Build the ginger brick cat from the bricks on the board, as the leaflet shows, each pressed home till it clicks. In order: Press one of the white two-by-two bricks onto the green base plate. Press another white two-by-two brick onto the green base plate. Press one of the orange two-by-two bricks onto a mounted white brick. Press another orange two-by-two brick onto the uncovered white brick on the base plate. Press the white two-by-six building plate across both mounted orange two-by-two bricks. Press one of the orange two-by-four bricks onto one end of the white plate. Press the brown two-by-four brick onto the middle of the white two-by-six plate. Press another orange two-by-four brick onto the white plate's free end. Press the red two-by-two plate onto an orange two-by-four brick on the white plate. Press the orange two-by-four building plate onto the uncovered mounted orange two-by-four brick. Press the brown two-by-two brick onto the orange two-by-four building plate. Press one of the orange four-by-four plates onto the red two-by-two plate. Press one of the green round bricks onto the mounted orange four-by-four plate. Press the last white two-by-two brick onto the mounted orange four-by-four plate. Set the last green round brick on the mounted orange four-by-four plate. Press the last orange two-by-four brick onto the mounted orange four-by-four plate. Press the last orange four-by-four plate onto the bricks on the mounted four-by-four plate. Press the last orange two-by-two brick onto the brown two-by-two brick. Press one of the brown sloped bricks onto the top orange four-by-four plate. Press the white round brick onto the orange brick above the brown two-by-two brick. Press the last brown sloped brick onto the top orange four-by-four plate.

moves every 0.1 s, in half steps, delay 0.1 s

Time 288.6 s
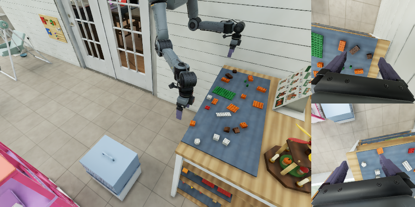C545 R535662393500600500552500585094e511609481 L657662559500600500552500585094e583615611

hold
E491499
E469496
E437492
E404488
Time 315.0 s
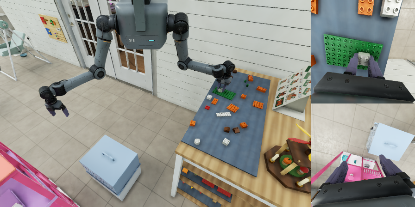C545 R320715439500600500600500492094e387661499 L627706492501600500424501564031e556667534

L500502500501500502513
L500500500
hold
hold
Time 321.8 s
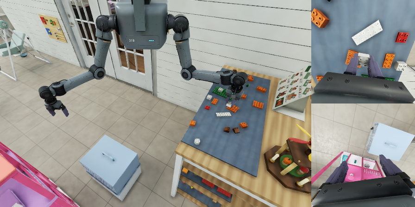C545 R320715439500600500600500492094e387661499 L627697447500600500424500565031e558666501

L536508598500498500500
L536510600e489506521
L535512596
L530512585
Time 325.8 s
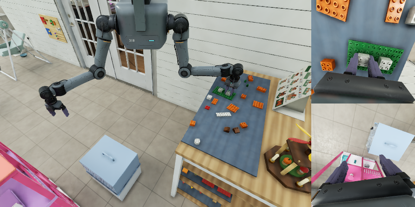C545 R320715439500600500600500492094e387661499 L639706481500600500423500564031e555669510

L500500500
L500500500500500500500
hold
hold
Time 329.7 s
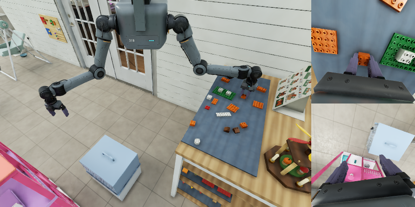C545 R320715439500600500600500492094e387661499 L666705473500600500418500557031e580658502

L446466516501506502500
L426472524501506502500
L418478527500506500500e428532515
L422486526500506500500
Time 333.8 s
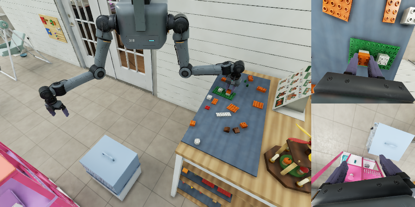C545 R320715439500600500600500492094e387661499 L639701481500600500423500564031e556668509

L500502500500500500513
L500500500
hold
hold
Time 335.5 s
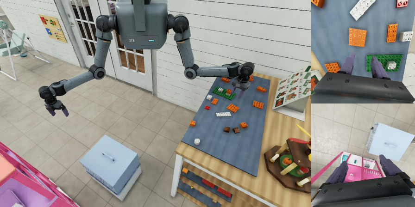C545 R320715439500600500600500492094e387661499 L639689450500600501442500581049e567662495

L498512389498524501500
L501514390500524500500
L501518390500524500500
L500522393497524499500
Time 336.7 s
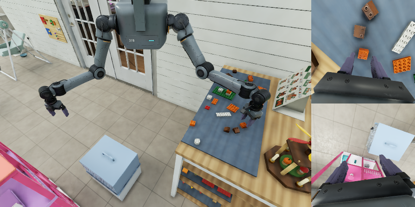C545 R320715439500600500600500492094e387661499 L639699403500600500478500598049e579645471

L497512499
L495524498
L495532498
L499532498
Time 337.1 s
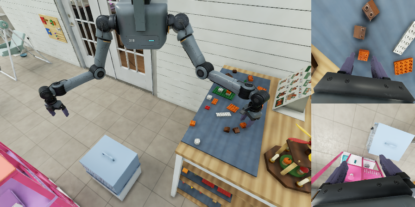C545 R320715439500600500600500492094e387661499 L638702403500600500478500598049e579645471

L500524500
L500514500500502500500
hold
L502502499500500500500
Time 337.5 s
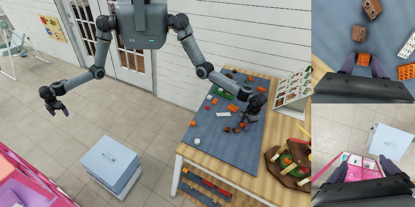C545 R320715439500600500600500492094e387661499 L638707403500600500479500598049e579645471

L502500499500500500460
L500500500500500500460
L500500500500500500460
hold
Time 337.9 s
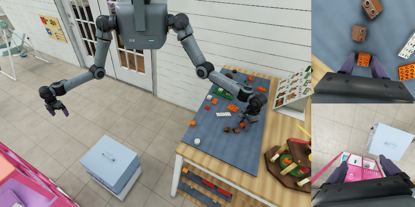C545 R320715439500600500600500492094e387661499 L638707403500600500479500598044e579645471

L500500500500500500464
hold
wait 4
R500498500 L500496500
R500488500e500488500 L500486500e503488501
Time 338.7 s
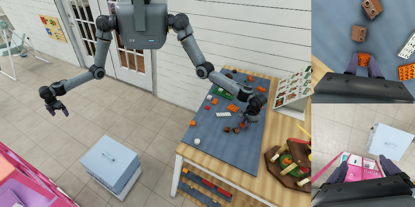C545 R320715439500600500600500492094e387661499 L638707403500600500479500598031e579645471

R500474500e500474500 L500474500e503472501
R500462500e500462500 L500464500e503460501
R500454500e500458500 L500454500e500458500
R500448500e500458500 L500448500e500458500
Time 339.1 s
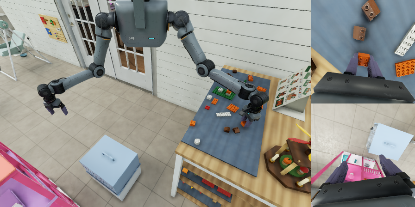C545 R320708439500600500600500493094e387654499 L638701403500600500479500598031e580637471

R500452500e500460500 L500450500e500460500
R500460500e500460500 L500460500e500460500
R500464500e500460500 L500464500e500460500
R500462500e500460500 L500460500e500460500
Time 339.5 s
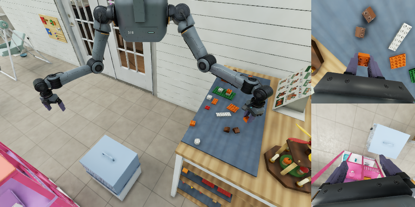C545 R320699439500600500600500492094e387647499 L638691403500600500479500598031e580630471

R500460500e500460500 L500460500e500460500
R502460499e500460500 L500462500e500460500
R500460500e500460500 L500460500e500460500
R500462500e500460500 L500460500e500460500
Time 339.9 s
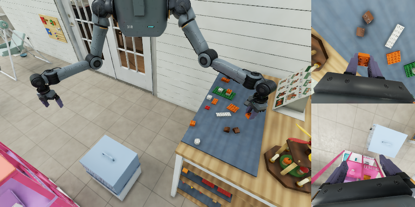C545 R320689439500600500600500493094e387636499 L638681403500600500479500598031e580619471

R500460500e500460500 L500460500e500460500
R500460500e500460500 L500462500e500460500
R500464500e500460500 L500464500e500460500
R500474500e500460500 L500472500e500458500
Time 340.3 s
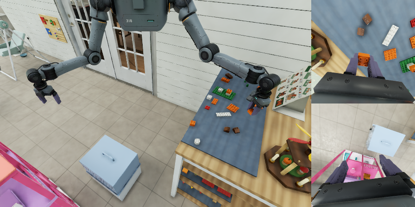C545 R320681439500600500600500492094e387629499 L638674403500600500479500598031e580613471

R500486500e500474500 L500484500e500472500
hold
hold
hold
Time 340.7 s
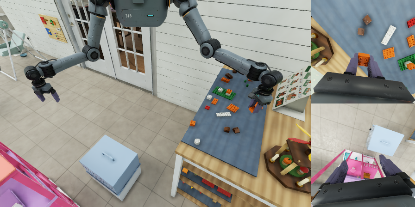C545 R320678439500600500600500492094e387624499 L638670403500600500479500598031e580607471

R500498500
hold
L497498510500496500500
L496498527500492500500
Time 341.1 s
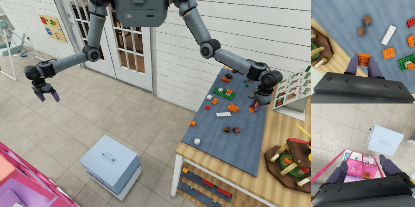C545 R320678439500600500600500492094e387624499 L638669403500600500478500598031e579608472

L493502554500488500500
L491508576500482500500
L488514592501480502500
L487518599501480502500
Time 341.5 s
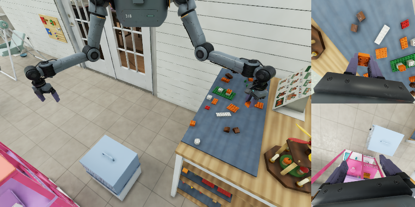C545 R320678439500600500600500492094e387624499 L636671419500600499466501594031e572619483

L488520601502482499500
L487522599502482499500
L487522599502480499500
L487524599500480500500
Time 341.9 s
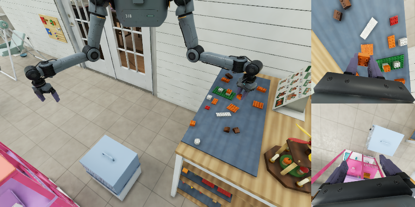C545 R320678439500600500600500492094e387624499 L633676441500600500453500588031e562627497

L487528599501482502500
L486530598501482502500
L488530597502480499500
L488532597502480499500
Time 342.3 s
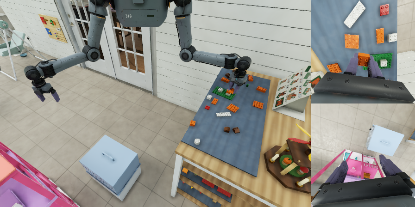C545 R320678439500600500600500492094e387624499 L630682463500600500440500580031e552632508

L487536595500482500500
L488540590500482500500
L489542583500480500500
L491542570500480500500
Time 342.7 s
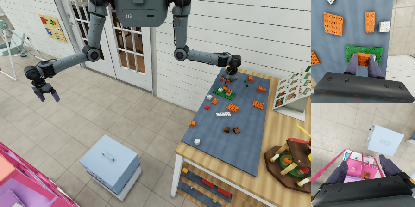C545 R320678439500600500600500492094e387624499 L628690483500600499429500571031e543633514

L492536552502484499500
L495528532502488499500
L498520518500492500500
hold
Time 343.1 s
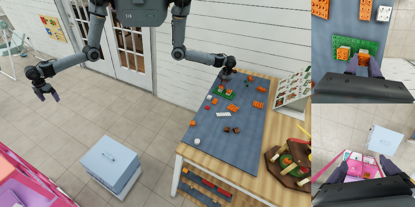C545 R320678439500600500600500492094e387624499 L627697491500600500423500563031e540633515

hold
hold
hold
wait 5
L499508498
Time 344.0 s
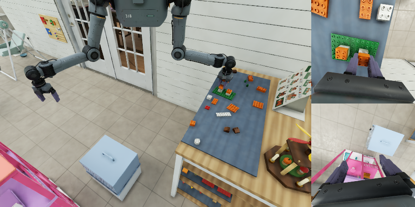C545 R320678439500600500600500492094e387624499 L627697491500600500423500563031e540633515

L499516498
L499514498
L501508497500502500500
hold
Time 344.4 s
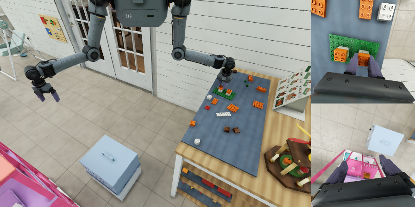C545 R320678439500600500600500492094e387624499 L627700491500600500423500564031e540633515

L502500499
hold
L501502502
L499502503
L497502503
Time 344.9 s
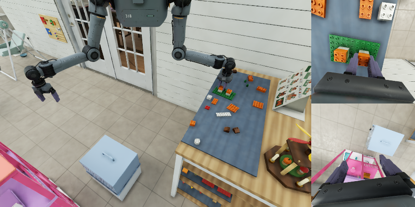C545 R320678439500600500600500492094e387624499 L627700491500600500423500564031e540633515

L496502501
L497500499
L499500496
hold
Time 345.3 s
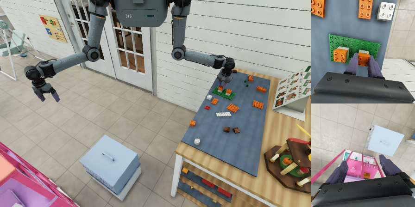C545 R320678439500600500600500492094e387624499 L626700491500600500423500564031e540633515

L502502499
L501504502
L499508503
L499512503
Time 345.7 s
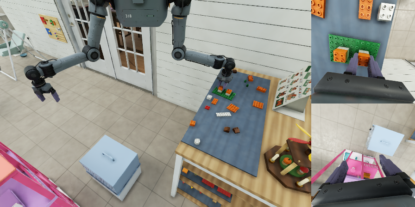C545 R320678439500600500600500492094e387624499 L626700491500600500423500564031e540633515

L496514501
L496516501
hold
hold
L498506501
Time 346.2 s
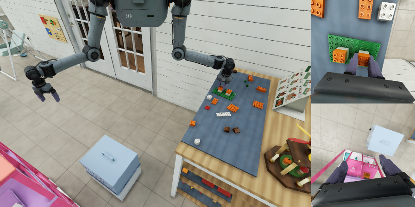C545 R320678439500600500600500492094e387624499 L626701491500600500423500564031e540633515

L500500500500500500513
hold
hold
hold
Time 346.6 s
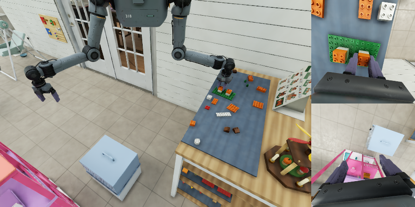C545 R320678439500600500600500492094e387624499 L626701491500600500423500564044e540633515

L500496500
L500480500
L499462496
L497456480500510500500
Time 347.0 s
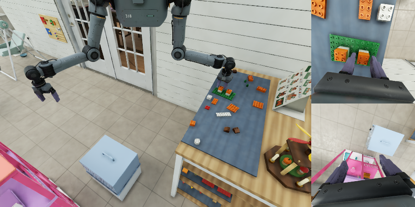C545 R320677439500600500600500492094e387624499 L626698491500600500423500564044e540633515

L493458460500520500500
L488468430500528500500
L484478408500534500505
L481490396500536500500
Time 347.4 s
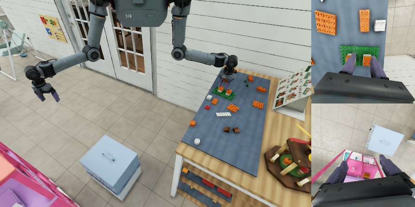C545 R320678439500600500600500492094e387624499 L624689476500600500438500578044e541633515

L481500394500536500500
L480508392500536500500
L480514392498536501500
L481520394498536501500
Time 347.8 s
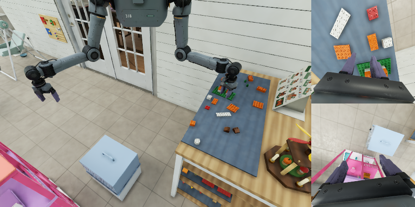C545 R320678439500600500600500492094e387624499 L619691453500600500461500592044e548632508

L480524398500538500500
L483524410500536500500
L486524426498534501500e532486462
L490524446498528501500
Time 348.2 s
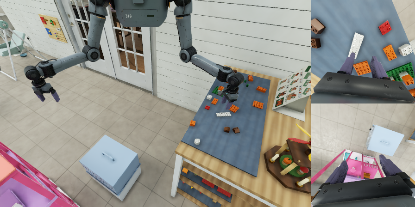C545 R320677439500600500600500492094e387624499 L615696433500600501488499599049e556629499

L494520468498520501500
L497512486
hold
L500500500500500500500
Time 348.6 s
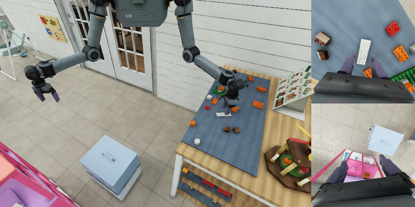C545 R320677439500600500600500492094e387624499 L615699428500600500497500600049e558628497

hold
L500502500
L498516501
L498530501500502500500
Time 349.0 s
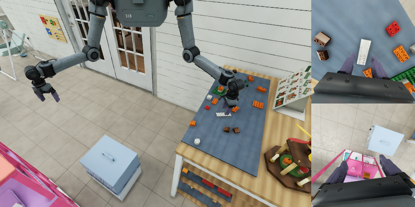C545 R320678439500600500600500492094e387624499 L614700428500600500497500600049e558628497

L498536501
L500534500
L502524499
L500514500
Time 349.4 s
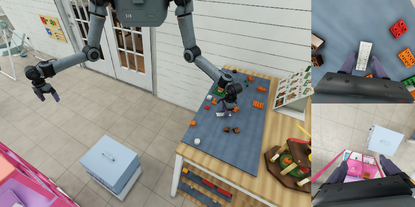C545 R320678439500600500600500492094e387624499 L614707428500600500498500600049e560627496

L500506500
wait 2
L500500500500500500460
L500500500500500500460
L500500500500500500460
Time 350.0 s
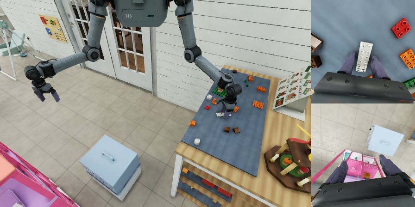C545 R320678439500600500600500492094e387624499 L614708428500600500498500600049e560627496

L500500500500500500460
L500500500500500500468
hold
L501492502500504500500
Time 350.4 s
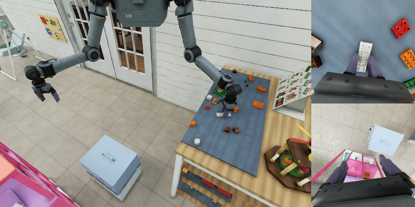C545 R320678439500600500600500492094e387624499 L614708428500600500498500600031e560627496

L501478508500510500500
L506466521500518500500
L514458542500524500500
L522460562500524500500
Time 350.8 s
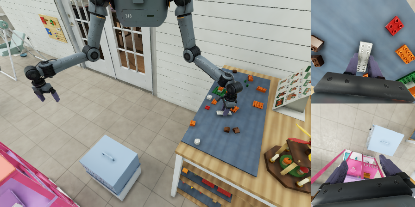C545 R320677439500600500600500492094e387624499 L615703432500600500508500600031e558629500

L525466581500524500500
L527472588500526500500
L529478592501526502500
L529482592503526501500
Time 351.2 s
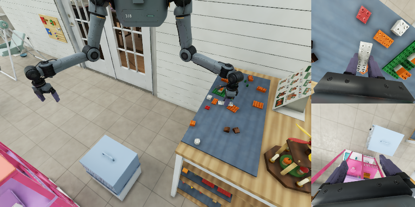C545 R320678439500600500600500492094e387624499 L621695449500600499527501596031e553631507

L529486592502526499500
L529492592500526500500
L529494592500526500500
L527496582500526500500
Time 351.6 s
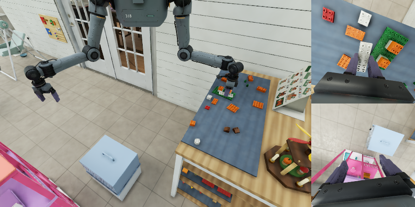C545 R320678439500600500600500492094e387624499 L627693470500600499546501589031e550632510

L524500572502524499500
L519504555502522499500
L513508538500516500500
L508506521500510500500
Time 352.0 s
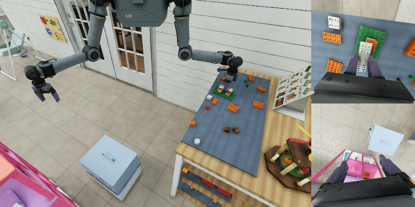C545 R320678439500600500600500492094e387624499 L632693484500600500561500579031e551632513

hold
hold
hold
hold
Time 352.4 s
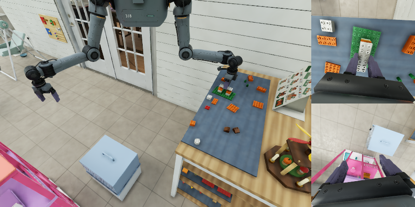C545 R320678439500600500600500492094e387624499 L633693486500600500563500577031e552632513

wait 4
L500510500
L500518500e513498512
L501514502
L502506499
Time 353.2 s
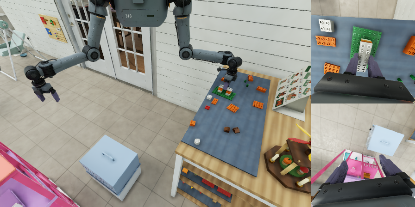C545 R320678439500600500600500492094e387624499 L633696486500600500563500577031e554632515

L501504497
hold
hold
L498504501
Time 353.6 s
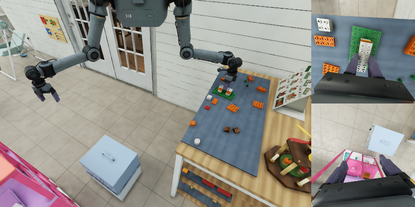C545 R320678439500600500600500492094e387624499 L633696486500600500564500577031e554632515

hold
L496504501
L494504502
L494504500
L497506497
hold
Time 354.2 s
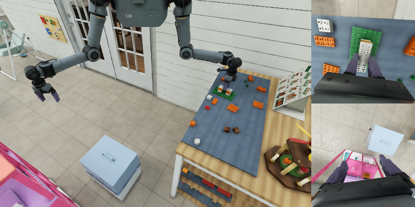C545 R320678439500600500600500492094e387624499 L633696486500600500563500577031e553632515

L499506498
L498508501
L496514501
L494520502
L492526501
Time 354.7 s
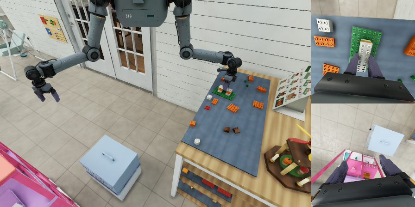C545 R320678439500600500600500492094e387624499 L633697486500600500563500577031e553632516

L490528502
L490526502
hold
hold
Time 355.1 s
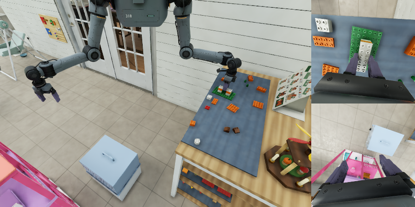C545 R320678439500600500600500492094e387624499 L633697486501600500563499577032e553632517

hold
L494512502
L498502501499502503513
L500500500
L500500500501500502500
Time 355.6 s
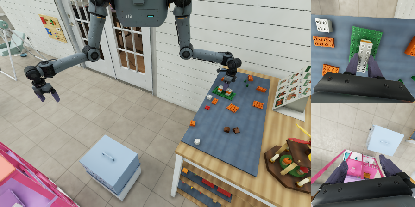C545 R320678439500600500600500492094e387624499 L633697486500600500564500577031e554632516

hold
hold
R500500500
L499498498
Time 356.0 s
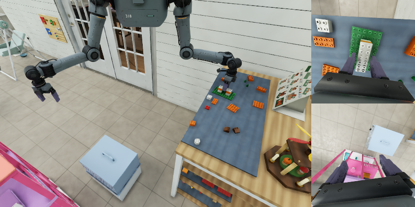C545 R320677439500600500600500492094e387624499 L633697486500600500564500577044e554632516

L499488498
L501476502
L505470513
L511472530500502500500
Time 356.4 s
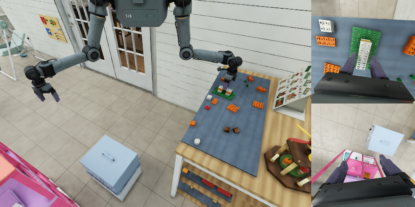C545 R320677439500600500600500492094e387624499 L633693487500600500564500577044e553632512

L521482554
L529490577500502500505
L535500590
L535508591500502500500
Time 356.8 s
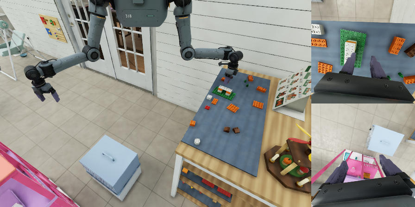C545 R320677439500600500600500492094e387624499 L639691502500600499565501576044e556631513

L535514591502502499500
L534520590502502499500
L530524578500502500500
L524524562500502500500
